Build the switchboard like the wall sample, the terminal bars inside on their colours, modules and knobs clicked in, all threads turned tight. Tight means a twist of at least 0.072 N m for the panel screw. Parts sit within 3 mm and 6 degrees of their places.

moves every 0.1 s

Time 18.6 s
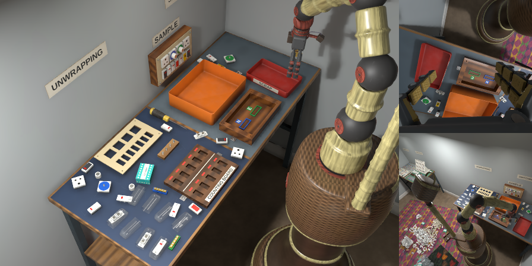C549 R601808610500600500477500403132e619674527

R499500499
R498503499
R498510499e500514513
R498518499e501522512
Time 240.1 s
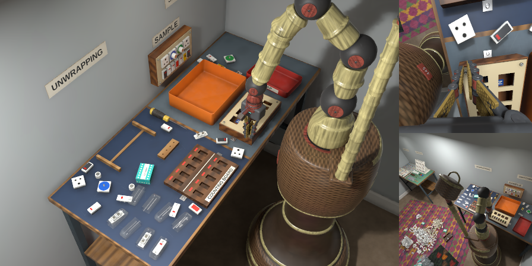C549 R555858559500600500424500565007e588690547

hold
hold
hold
R501499500500500500500
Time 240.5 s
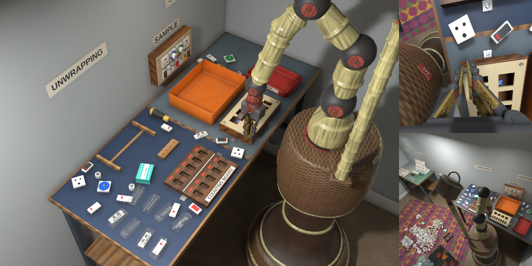C549 R555858559501600500424500565007e588690547

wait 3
R501499500500500500510
R501499500500500500508
R500499501
R500499501499499501500
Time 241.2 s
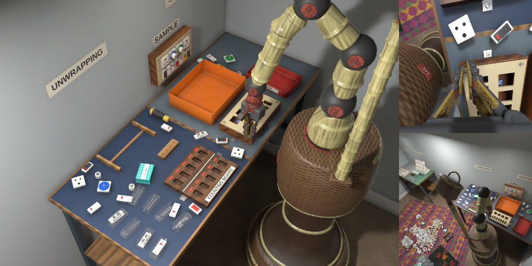C549 R555858559501600500424501565007e588690546

hold
R500499501
hold
hold
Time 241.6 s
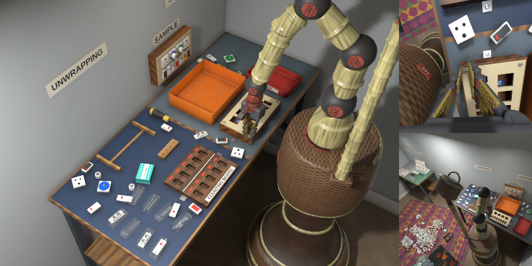C549 R555857559500600499423500564015e588690547

hold
R501499500
hold
R501499500500490500500
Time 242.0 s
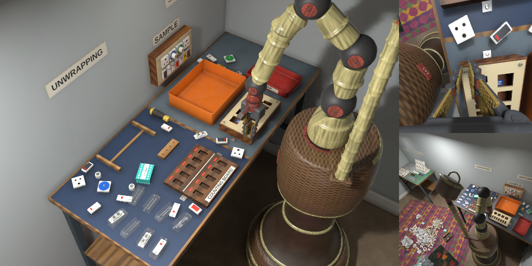C549 R555857559500600499423500564015e588690547

R502499499500474500500
R503499499500472500500
R503500499500483500500
hold
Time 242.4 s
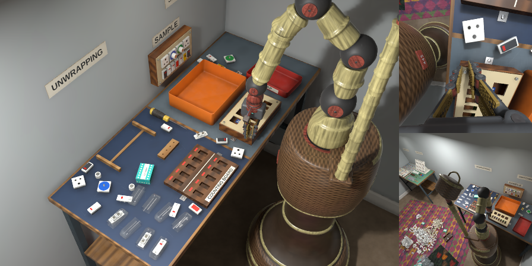C549 R555857559500600500408500539015e589690546

hold
hold
R501501500
hold
hold
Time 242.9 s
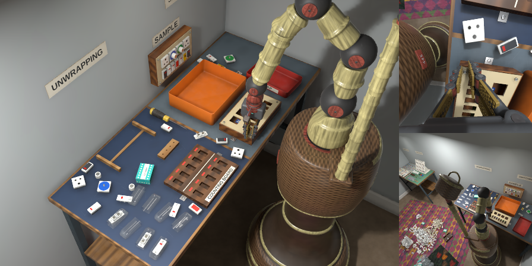C549 R555857559500600500408500538015e589690546

hold
hold
R502501499
hold
R503501498
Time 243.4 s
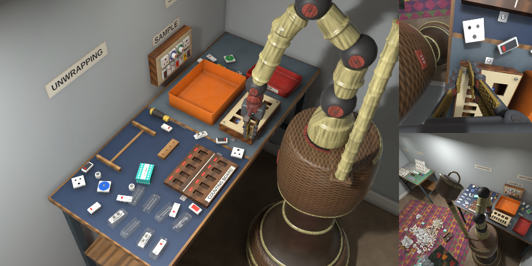C549 R555857559500600500408500538015e589690546

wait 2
R502501499
hold
R502501499499501500492
R502501499499501500492
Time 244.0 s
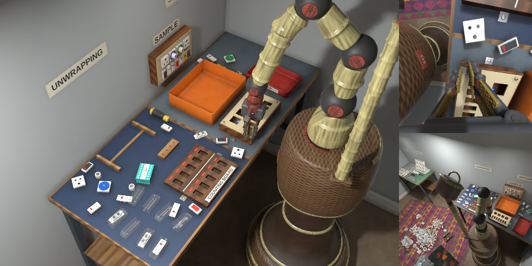C549 R556857559500600500408500539015e589690546

R502501499500501500485
hold
hold
R501501500499502500500
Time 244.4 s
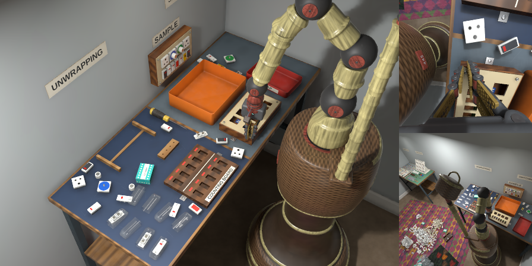C549 R556858558500600500408500539008e589690546

R501500501499510500500
R500500501499525500500
R500500502500536500500
R500500502500541500500
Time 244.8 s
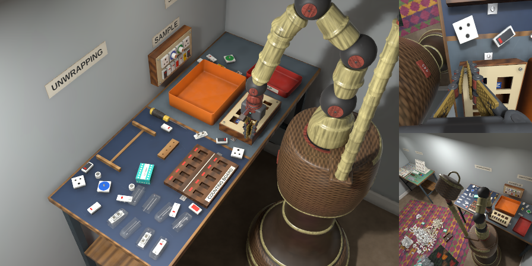C549 R555858559500600500422500563007e588690547

R500500503500542500500
R501500503500542500500
R501500503500542500500
R501500503500542500500
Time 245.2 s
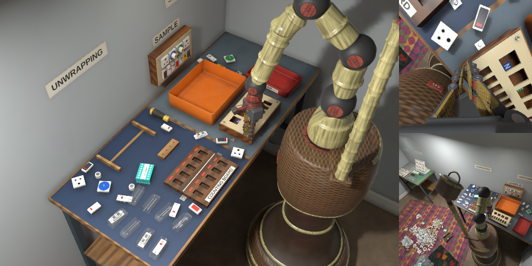C549 R555858560500600500468500595007e588690547

R501500502500533500500
R501500501500518500500
hold
hold
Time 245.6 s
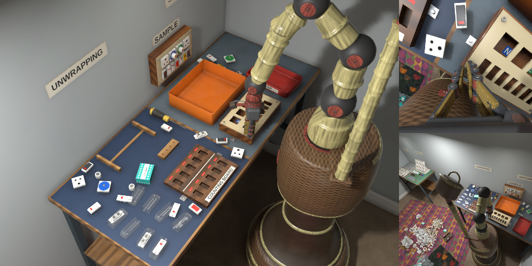C549 R555858560500600500497500600007e588690547

R501499500500500500500
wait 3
R501499500500500500510
R501499500500500500508
R502499500500501501500
hold
hold
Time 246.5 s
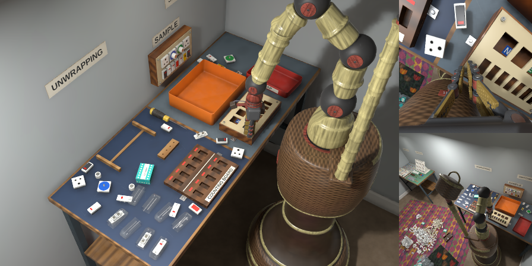C549 R555858560500600500498500600009e588690547

hold
hold
hold
hold
hold
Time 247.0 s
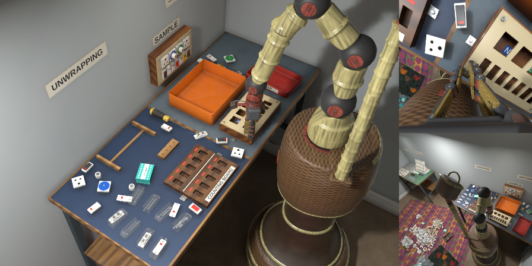C549 R555857560500600500498500600015e588690547

R501498501
R500490501500497500500
R500480501500491500500
R497477503500476500500
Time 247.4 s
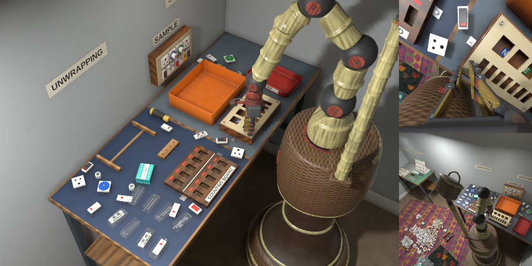C549 R555853560500600500489500599015e591688546

R495482506500459500500
R491490509500448500500
R489495510500445500500
R489498510500445500500
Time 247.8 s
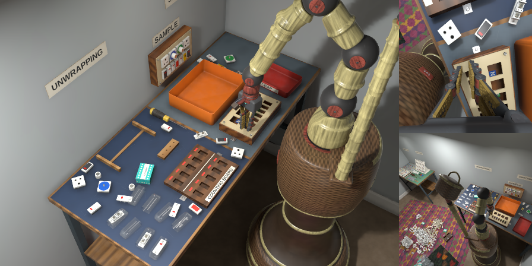C549 R551849564500600500428500569015e594686546

R489499510500445500500
R490499510500445500500
R489499510500445500500
R489499510500445500500
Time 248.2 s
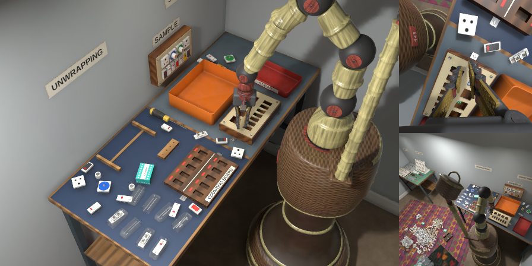C549 R546850567501600499400501500015e590688548

R489499510500445500500
R489499510500445501500
R489499510500445501500
R490500510500444500500
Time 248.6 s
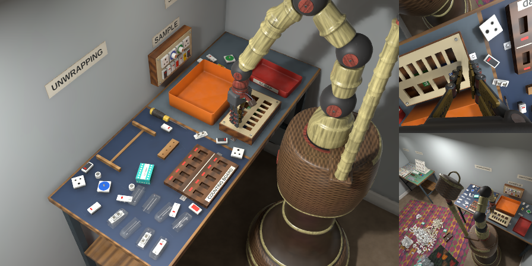C549 R541850571500600499428500431015e587689550

R489499510501444500500
R489499510501445500500
R489499510500445501500
R489499510500445500500
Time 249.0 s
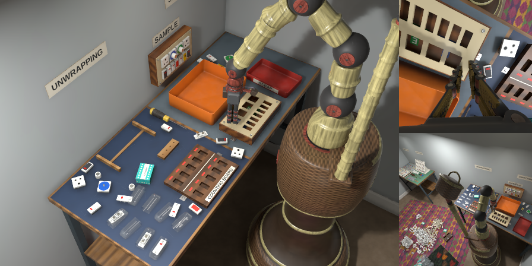C549 R536850575500600500496500400015e584690552

R490499510500445500500
R489500510500445500500
R489502510500446501500
R491507508500452501500
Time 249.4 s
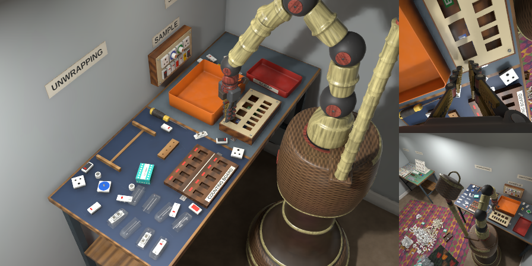C549 R531851579500600500565500424015e581692555

R493513506500461501500
R496514503501476500500
R499512501501489500500
R501507500
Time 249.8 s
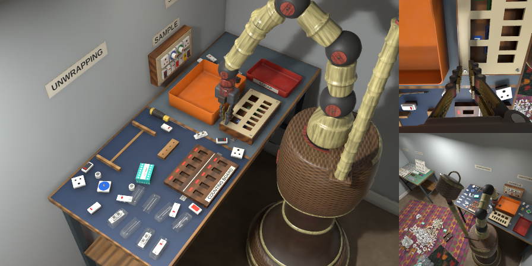C549 R530857581501600500585500447015e576696557

R502505500
R501502500
R501501500
hold
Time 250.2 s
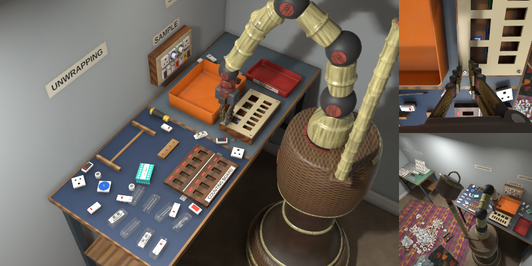C549 R530857581500600500585500447015e575697558

hold
R501500500
R501500501
hold
hold
R501500501500501500484
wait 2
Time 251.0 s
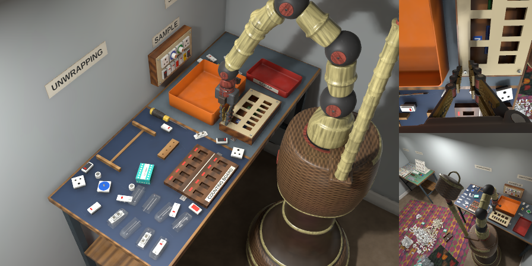C549 R530857581501600500584499446015e575697558

R501500500
R501500500501501501500
R501499499500504500500
R502499499500514500500
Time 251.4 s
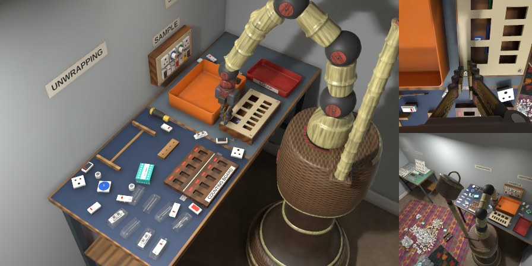C549 R529858581500600500583500445008e575697558

R502499498500526500500
R503499497500539500500
R503498496500548500500
R502498496500553500500
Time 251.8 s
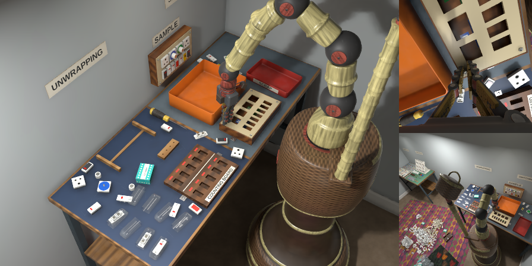C549 R530858580500600500548500412007e576697557

R501498496500553500500
R500498496500554500500
R499498496500554500500
R499498496500554501500
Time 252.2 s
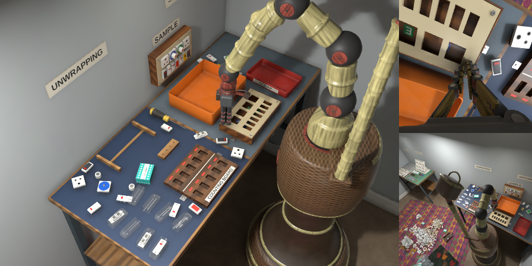C549 R530858579501600500476501403007e575697557

R498498497500554501500
R497498497500554501500
R497498498499554500500
R496498499499553501500
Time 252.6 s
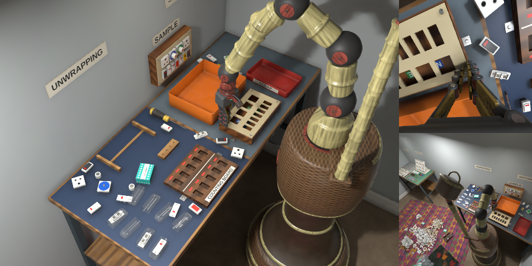C549 R529858578501600500416501445007e575697556

R496498500500553501500
R496498500500551500500
R496498501500550500500
R497499502500549501500
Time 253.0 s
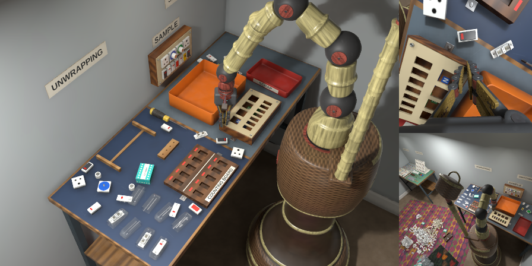C549 R528858577501600499401501513007e574697556

R497499502501547501500
R497499502501543501500
R498499502500537501500
R499499502500523501500
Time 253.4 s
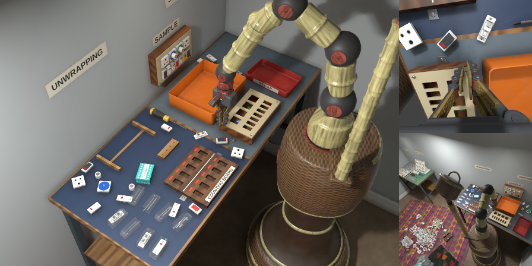C549 R527858578500600500425501566007e574698556

hold
hold
hold
R500498501500500501510
R500498501500500501508
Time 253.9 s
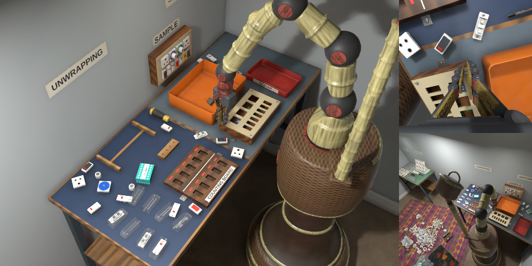C549 R527858578500600499431500572007e574698557

hold
hold
hold
hold
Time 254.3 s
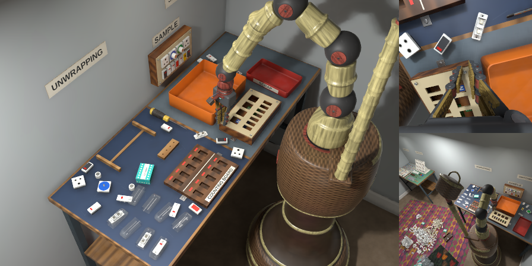C549 R527857578500600500431500572015e574697557

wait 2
R501498500
hold
R502491501500497500500
R503478503500492500500
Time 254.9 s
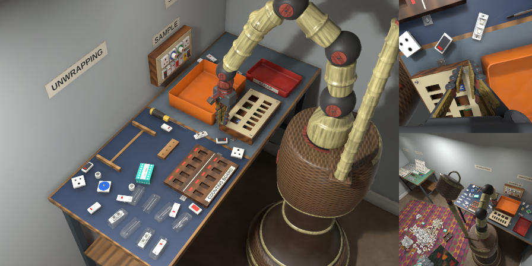C549 R527856579500600500429500570015e575697556

R508473511500480500500
R518481521500464500500
R524492531500452499500
R526498535500448499500
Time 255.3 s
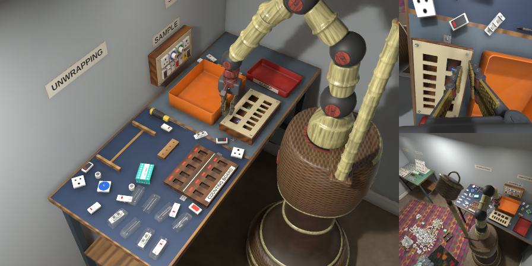C549 R533849588500600499404500527015e582693558

R525499535501448500500
R526500534501447500500
R526499534501447500500
R526500534501447499500
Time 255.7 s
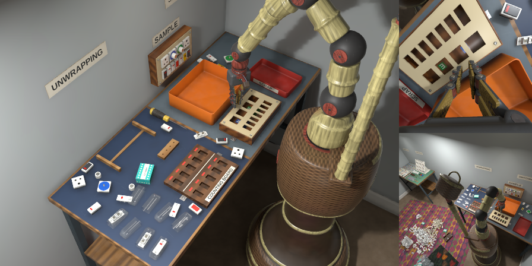C549 R543850601500600499410499456015e587693564

R526499534501448500500
R525499534501447500500
R526499534501447500500
R526500534501447499500
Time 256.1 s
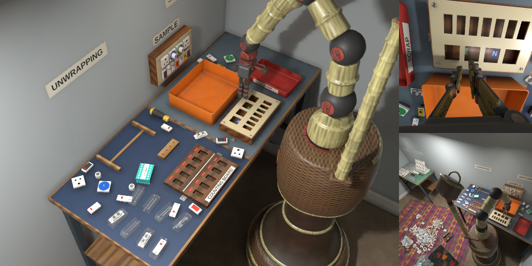C549 R553850615499600499462499407015e591693571

R526500533501447499500
R525499533501447500500
R523504529501453500500
R519513523501462500500
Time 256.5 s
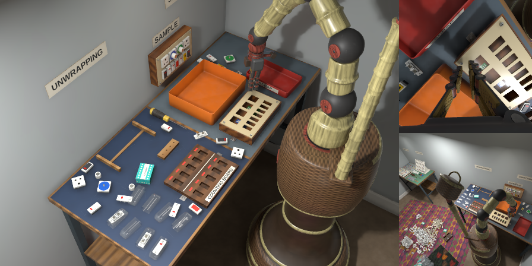C549 R563851628500600499529499404015e595695578

R511518514501475499500
R505514506501488499500
R501509500
R501505498
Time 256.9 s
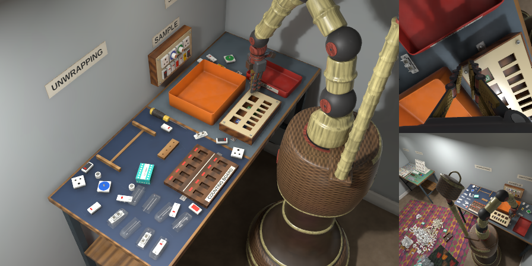C549 R564857631500600499544499410015e594699584

R501503498
R501501499
hold
hold
R501501499500500500492
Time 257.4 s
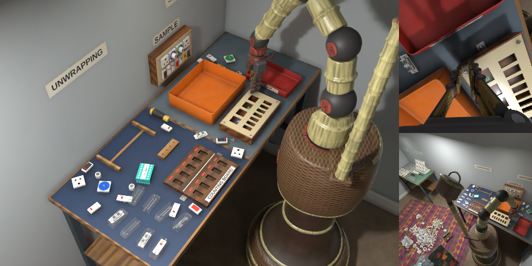C549 R564857631500600500544500410015e594700584

R501501498500501500492
R501501498501501500492
hold
R501500499500501500500
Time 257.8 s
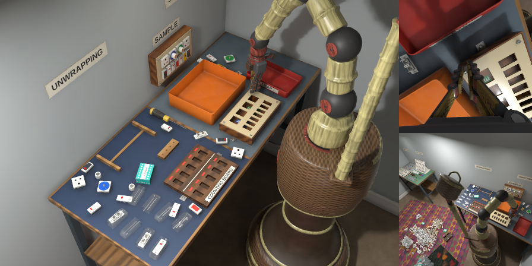C549 R564858631500600500544500410008e594700584

R501500499500504500491
R501500498500514500500
R501499497500526500500
R501499496500543500500
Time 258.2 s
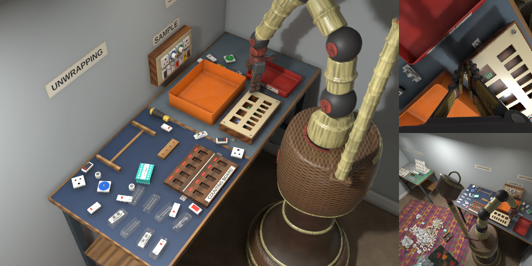C549 R565858631500600500521500402007e594700584

R500499495500556500500
R499499495500563500500
R498499495500564500500
R497499496500564500500
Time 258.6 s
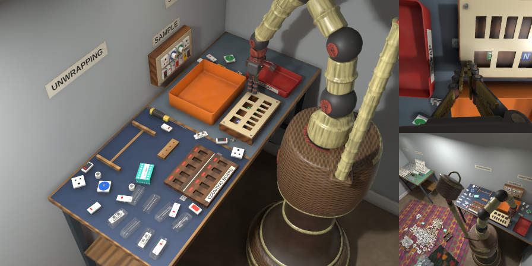C549 R564858629500600500439500420007e594699583

R496499497500564500500
R496499498500564501500
R495499499500564501500
R495499500500563501500
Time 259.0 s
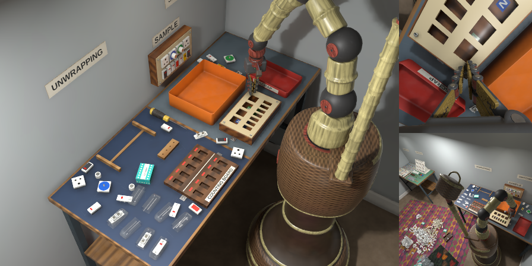C549 R563858628501600500400501496007e593699583

R496499501500562501500
R496499502500558500500
R497499502500553500500
R498499502501549500500
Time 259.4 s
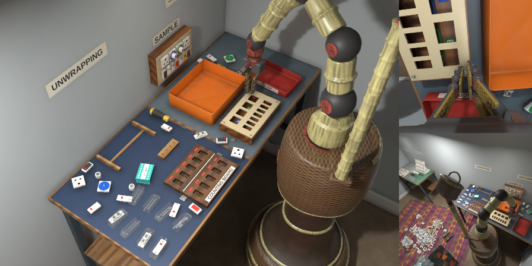C549 R561858629501600499426501567007e592700583

R498499502501547501500
R499499502501543501500
R499499502500537501500
R499499501500523500500
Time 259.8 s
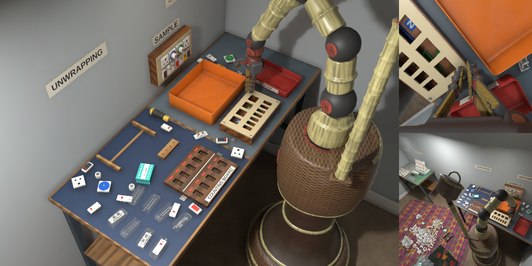C549 R561858630500600499472501596007e592700583

R500499501500510500500
R500499500
hold
hold
R501498499500500500500
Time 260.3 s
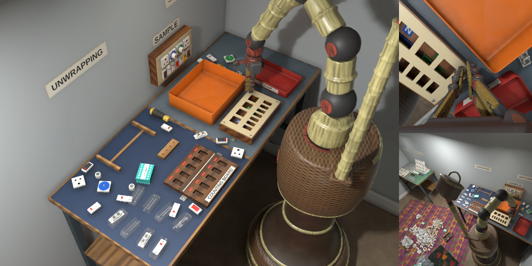C549 R561858630501600499476501597007e592700584

hold
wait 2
R501498499500500500510
R500499500501500500508
R500499500501500501500
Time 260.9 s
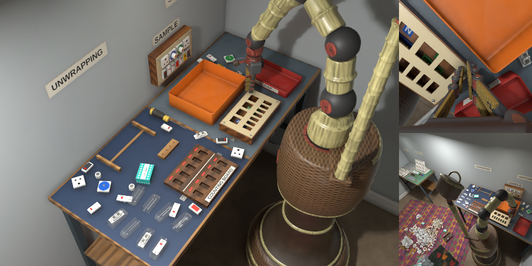C549 R561858630501600499477501597007e592700584

hold
hold
hold
hold
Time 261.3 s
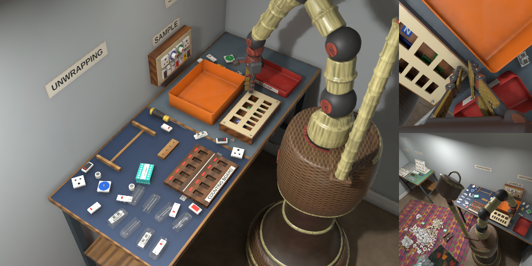C549 R560857630500600500477500597015e592700583

R501499498
hold
hold
R501494498500498500500
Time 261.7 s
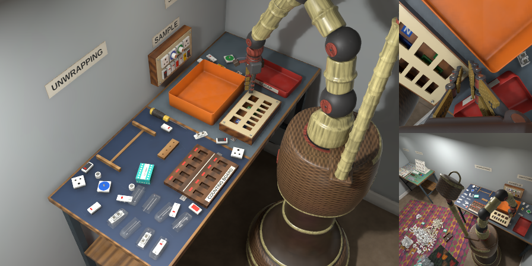C549 R560857630500600500477500597015e592700583

R502484497500494500500
R504476496500485500500
R510478494500469500500
R515485492500456500500
